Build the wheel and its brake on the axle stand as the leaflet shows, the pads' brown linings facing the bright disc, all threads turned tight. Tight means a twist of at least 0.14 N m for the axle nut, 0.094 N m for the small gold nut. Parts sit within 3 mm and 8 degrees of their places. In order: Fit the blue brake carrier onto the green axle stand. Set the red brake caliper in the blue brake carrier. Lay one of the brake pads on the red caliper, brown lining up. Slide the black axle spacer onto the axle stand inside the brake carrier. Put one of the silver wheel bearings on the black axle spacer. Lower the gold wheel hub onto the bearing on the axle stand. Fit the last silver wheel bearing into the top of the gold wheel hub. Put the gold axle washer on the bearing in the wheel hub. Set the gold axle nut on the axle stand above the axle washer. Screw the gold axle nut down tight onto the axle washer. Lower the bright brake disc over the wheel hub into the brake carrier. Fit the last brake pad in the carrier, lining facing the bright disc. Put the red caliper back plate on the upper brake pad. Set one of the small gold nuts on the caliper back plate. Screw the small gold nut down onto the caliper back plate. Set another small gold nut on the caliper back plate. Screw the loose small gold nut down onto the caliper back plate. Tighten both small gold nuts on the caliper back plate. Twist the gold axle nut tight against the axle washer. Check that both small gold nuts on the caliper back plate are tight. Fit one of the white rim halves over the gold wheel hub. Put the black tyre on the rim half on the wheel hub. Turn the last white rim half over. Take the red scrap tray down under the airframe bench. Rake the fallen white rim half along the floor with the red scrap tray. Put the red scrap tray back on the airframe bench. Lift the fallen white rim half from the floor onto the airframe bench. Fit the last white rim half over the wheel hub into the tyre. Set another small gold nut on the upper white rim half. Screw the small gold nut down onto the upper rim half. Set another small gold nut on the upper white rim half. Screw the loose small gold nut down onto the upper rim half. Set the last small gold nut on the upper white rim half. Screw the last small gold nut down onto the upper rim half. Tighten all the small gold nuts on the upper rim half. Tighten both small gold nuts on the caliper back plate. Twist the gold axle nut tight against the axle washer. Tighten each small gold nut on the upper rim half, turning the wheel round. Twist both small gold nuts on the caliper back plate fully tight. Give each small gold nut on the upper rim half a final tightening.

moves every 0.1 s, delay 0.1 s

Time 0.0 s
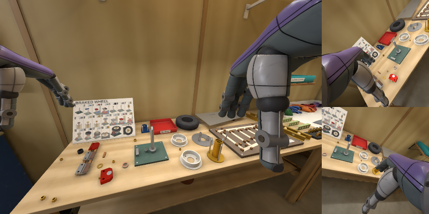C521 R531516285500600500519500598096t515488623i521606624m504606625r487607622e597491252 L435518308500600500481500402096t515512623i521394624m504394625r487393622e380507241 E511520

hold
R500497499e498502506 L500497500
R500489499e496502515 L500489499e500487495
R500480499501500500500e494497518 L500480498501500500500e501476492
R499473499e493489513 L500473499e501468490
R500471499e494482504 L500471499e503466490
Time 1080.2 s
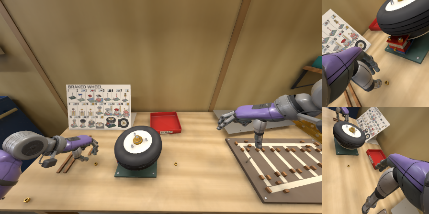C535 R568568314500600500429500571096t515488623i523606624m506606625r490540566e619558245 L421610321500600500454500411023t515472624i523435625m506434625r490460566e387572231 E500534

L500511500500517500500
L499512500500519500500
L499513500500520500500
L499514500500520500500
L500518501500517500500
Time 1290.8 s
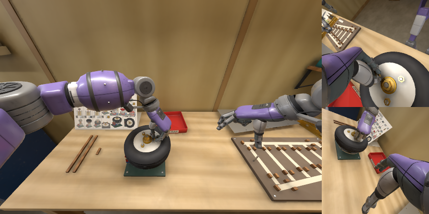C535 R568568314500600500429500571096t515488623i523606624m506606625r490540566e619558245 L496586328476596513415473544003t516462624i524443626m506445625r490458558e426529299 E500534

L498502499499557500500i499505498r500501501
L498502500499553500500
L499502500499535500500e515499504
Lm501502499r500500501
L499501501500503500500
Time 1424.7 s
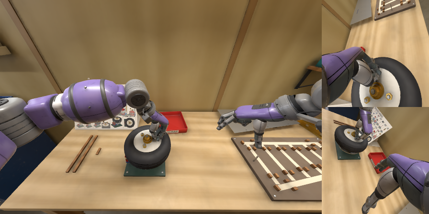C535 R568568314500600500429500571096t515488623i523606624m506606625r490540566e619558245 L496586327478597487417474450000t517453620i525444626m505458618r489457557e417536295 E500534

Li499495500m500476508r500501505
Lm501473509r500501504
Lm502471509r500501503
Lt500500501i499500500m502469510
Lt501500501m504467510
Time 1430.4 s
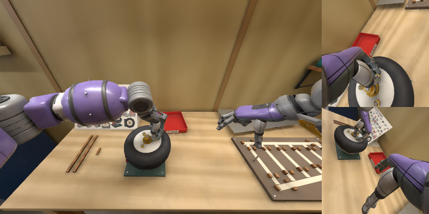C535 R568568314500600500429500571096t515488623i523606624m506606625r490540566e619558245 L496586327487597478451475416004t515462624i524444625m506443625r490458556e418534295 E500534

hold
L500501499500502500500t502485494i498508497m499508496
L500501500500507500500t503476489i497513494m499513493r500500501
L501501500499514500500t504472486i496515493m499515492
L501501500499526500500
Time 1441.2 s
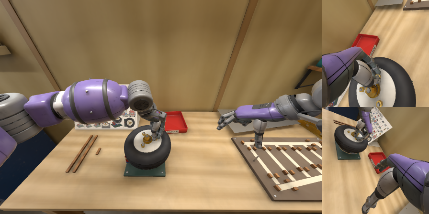C535 R568568314500600500429500571096t515488623i523606624m506606625r490540566e619558245 L496586328486597478449474418003t515463624i524444625m506445626r490459558e418533295 E500534

L501502499500521500500i497514494r500499499
L501502499500537500500t504470485r500499499
L502502499499549500500r500499499
L502502499499552500500e505503502
L502502499500538500500i495516492m500504497
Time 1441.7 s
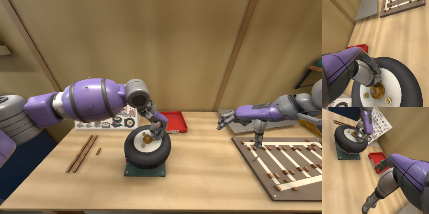C535 R568568314500600500429500571096t515488623i523606624m506606625r490540566e620558245 L496586328478597487418474449000t518459623i526444625m505454622r490458557e418535295 E500534

Lt499472486m500502499
L502502502500504499500t501477488i497509496m500502499
hold
L501501501m500501500r500500499
hold
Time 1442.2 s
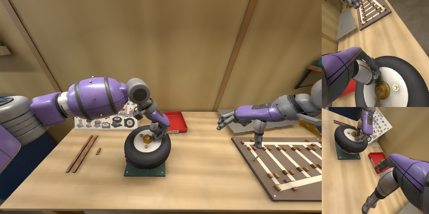C535 R568568314500600500429500571096t515488623i523606624m506606625r490540566e619558245 L496586328475597494406474480000t516448620i524448623m505461617r490457556e419535295 E500534

hold
L501501501500493500500m500501500
L500501501500485500500i496512495
L500501501500487500500t503484492i496511496r500499500
L500501501500494500500t502492496i498507498m500497503r500499498
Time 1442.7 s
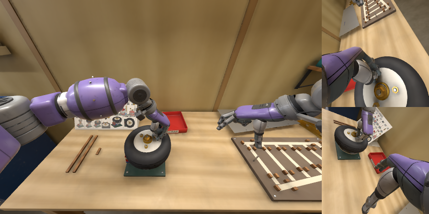C535 R568568314500600500429500571096t515488623i523606624m506606625r490540566e619558245 L497586328476597492408474470000t515448619i524448624m505461618r490457555e419535295 E500534

Lt501500499i500503499m500494505
Lt499508502i501499501m500491507r500499498
Lt499509502m499490507r500500501
Lt499510502i501497501m499488507r500501503
Lt498514503i501494501m498483507r500503506
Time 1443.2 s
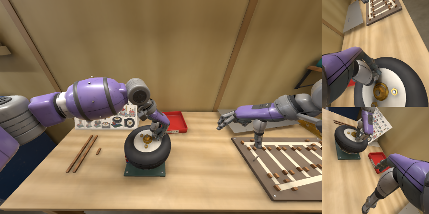C535 R568568314500600500429500571096t515488623i523606624m506606625r490540566e619558245 L497586328476597491410474465000t516452620i525445626m505461619r490456554e419535295 E500534

Lt498518503i501490501m498481506r500502506
Lt497515502i499492500m498479506r500503507
Li499494499m499476508r500501506
L501503501500500500500i499496499m500473509r500500505
Lt500501501m502468510
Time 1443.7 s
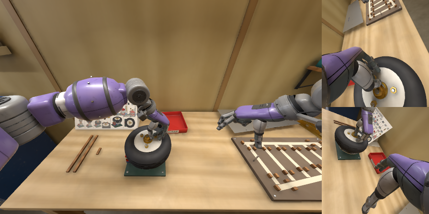C535 R568568314500600500429500571096t515488623i523606624m506606625r490540566e620558245 L496586328476597491410474465009t515470623i525437626m505455617r490460564e419535295 E500534

L503503502i499500500m503465511r500500501
Lt500503502i500501500m504463511
L505503502m506461511
Lt500505502m506458510
Lt499506502i500501500m506458510
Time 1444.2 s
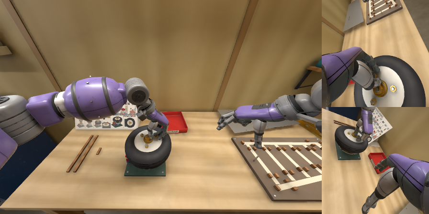C535 R568568314500600500429500571096t515488623i523606624m506606625r490540566e620558245 L496586328475596491410474464008t516466623i524435625m506451617r490460566e418535295 E500534

Lt499508502m507458511
L501502501t499502500m503472507
L495490503t500499499m499494504
L489485507m498502502
L484482512m497510500
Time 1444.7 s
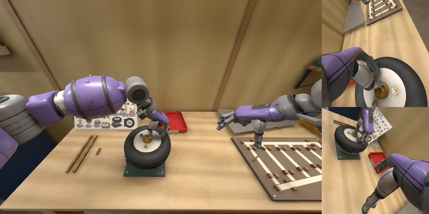C535 R568568314500600500429500571096t515488623i523606624m506606625r490540566e619558245 L496584329476597491410474465029t515471624i524436625m510418628r490460566e418534295 E500534

L487488509m497514497
L493494504m498512497
hold
hold
L502494500500493500500
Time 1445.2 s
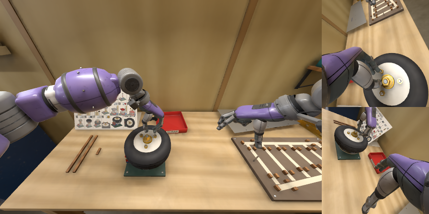C535 R568568314500600500429500571096t515488623i523606624m506606625r490540566e619558245 L491579332476597491410474465020t515471624i524436625m506435626r490460566e416532294 E500534

L504489500500486500500
L505487501500482500500e502488501
L505490501500481500500
L504492501500481500500
L503495500500482500500
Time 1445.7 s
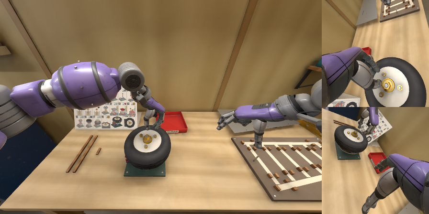C535 R568568314500600500429500571096t515488623i523606624m506606625r490540566e619558245 L493574332479597485421474445020t515471624i524436625m506435626r490460566e416528294 E500534

L504497500500482500500
L504501500500482500500
L504505500500482500500
L504509500500481500500
L504514500500481500500e506500503
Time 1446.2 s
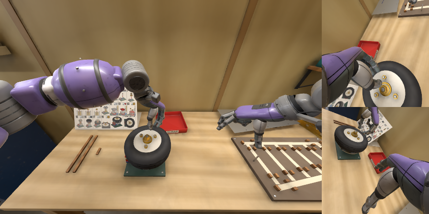C535 R568568314500600500429500571096t515488623i523606624m506606625r490540566e619558245 L495574332485597479442474422020t515471624i524436625m506435626r490460566e418527295 E500534

L504518500500482500500
L503519500500486500500
L502519500500490500500
L501513500
hold
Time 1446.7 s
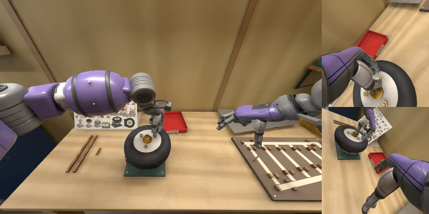C535 R568568314500600500429500571096t515488623i523606624m506606625r490540566e619558245 L497582332491597476466474409020t515471624i524436625m506435626r490460566e421529296 E500534

hold
hold
L496503499
L493506499
L494508499
